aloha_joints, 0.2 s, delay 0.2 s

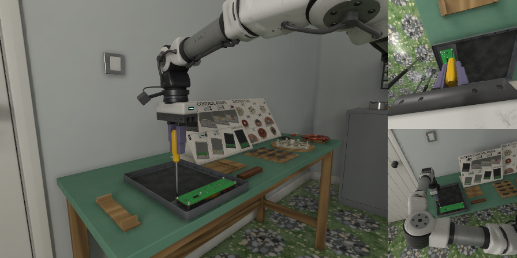R joints -57 107 98 93 73 81 -99, 773 100 160, 0 -1 -100, 91 -42 1, 19. Torso joints 606. Base. Camera 529 595 299, 36 -92 -16, -93 -37 -2
[-0.998, 1.870, 1.711, 1.631, 1.274, 1.413, -1.725, 0.17, 0.606, 0.000, 0.000, 0.000]

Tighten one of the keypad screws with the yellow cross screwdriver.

[-0.985, 1.895, 1.751, 1.624, 1.249, 1.377, -2.243, 0.08, 0.605, 0.000, 0.000, 0.000]
